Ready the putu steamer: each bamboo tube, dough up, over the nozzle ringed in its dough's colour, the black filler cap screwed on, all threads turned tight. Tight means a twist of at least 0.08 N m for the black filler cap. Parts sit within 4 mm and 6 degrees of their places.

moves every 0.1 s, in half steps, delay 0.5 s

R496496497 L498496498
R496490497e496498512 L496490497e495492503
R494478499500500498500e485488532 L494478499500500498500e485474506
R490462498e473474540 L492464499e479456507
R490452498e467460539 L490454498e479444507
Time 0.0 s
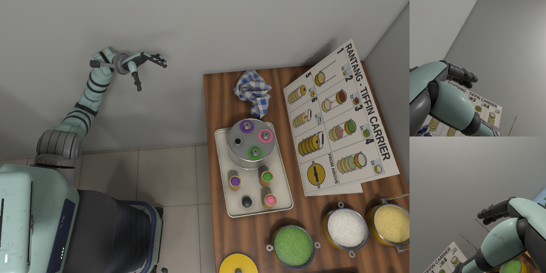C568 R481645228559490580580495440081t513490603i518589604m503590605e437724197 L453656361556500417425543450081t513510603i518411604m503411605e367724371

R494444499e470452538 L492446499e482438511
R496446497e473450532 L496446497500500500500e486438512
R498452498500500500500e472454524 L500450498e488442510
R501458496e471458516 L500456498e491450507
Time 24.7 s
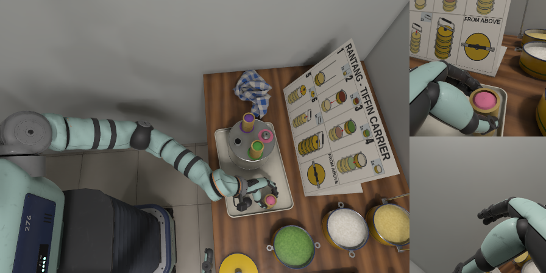C568 R507611238546490588588495453081t513490603i518589604m503590605e445689214 L539714280549571450429500430033t513485605i518439606m504439606e439686327

L498486499e506492506
L498472499
L497448501i499507499
L497426503
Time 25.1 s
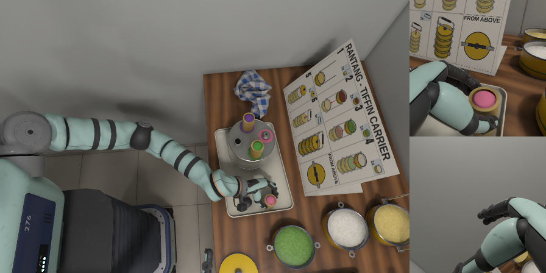C568 R507611238546490588588495453081t513490603i518589604m503590605e445689214 L539714280549571450429500430032t513484604i518440605m504439605e439686327

L498416514e514474517
L498412527e515470524
L499410544500498500500e512470529
L498414558e507468536
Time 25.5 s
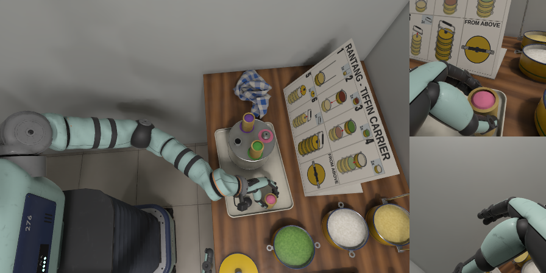C568 R507611239546490588588495453081t513490603i518589604m503590605e445689214 L539706281549571450429500429032t512484604i518440605m503439605e440685329

L498416565500498500500e505466537
L498416566500496500500e505464537
L497420568500496500500
L498430573500496500500
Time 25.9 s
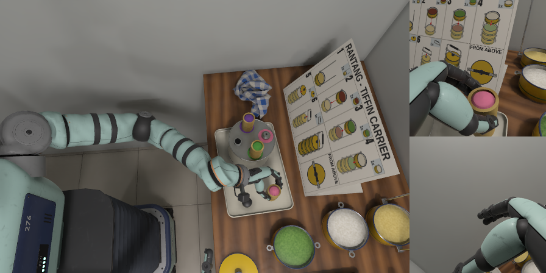C568 R507611238546490588588495453081t513490603i518589604m503590605e445689214 L539687288550571451430500429032t512484604i518440605m503439605e442679334

L498450577
L497476581500496500500
L496512578
L496540570501496498500
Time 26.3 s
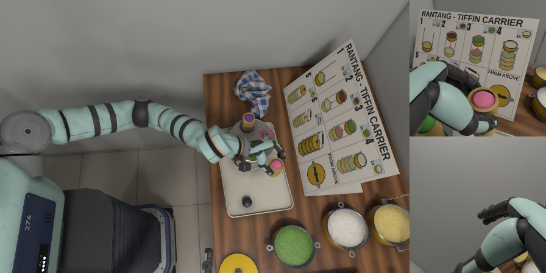C568 R507611239546490588588495453081t513490603i518589604m503590605e445689214 L539670304551571452432500427032t512484604i518440605m503439605e443672343

L499558556503496499500
L499562544502496501500e474518515
L496546526e482512511
L496526513
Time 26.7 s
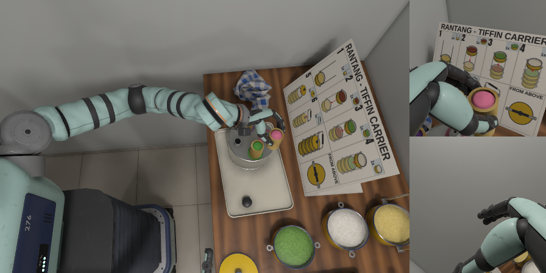C568 R507611239546490588588495453081t513490603i518589604m503590605e445689214 L539668319552571452433499426032t512484604i518440605m503439605e439669351

L498508506
L498500499
hold
hold
